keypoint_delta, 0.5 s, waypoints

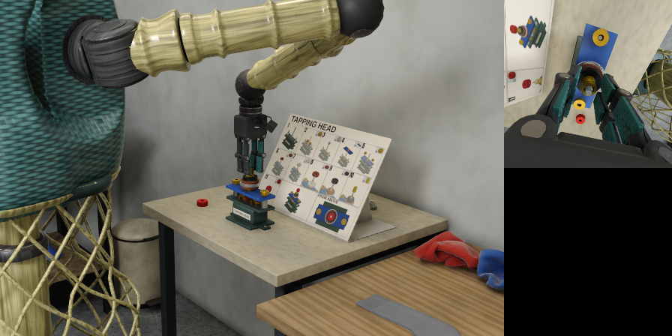R -1 541 1889, 0 100 -1, -79 0 -61, 31. Base. Camera 708, 0 28 96, 100 -1 0

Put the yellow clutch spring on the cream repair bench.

R500502498500499501500500501
